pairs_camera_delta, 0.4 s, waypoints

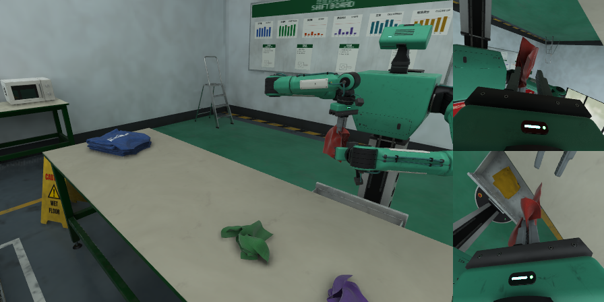R 493 -88 1123, 0 93 38, -95 12 -30, 3. L 469 3 1041, 14 -9 99, -99 -5 13, 33. Base. Camera 1459, 0 -93 -37

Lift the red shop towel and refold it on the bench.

R: position x=+0 y=+0 z=+0 rotation rx=+0.0 ry=-0.1 rz=+0.0 grip=-3 | L: position x=+0 y=-4 z=+45 grip=-3 | base forward=+0 left=+0 turn_left=+0.0
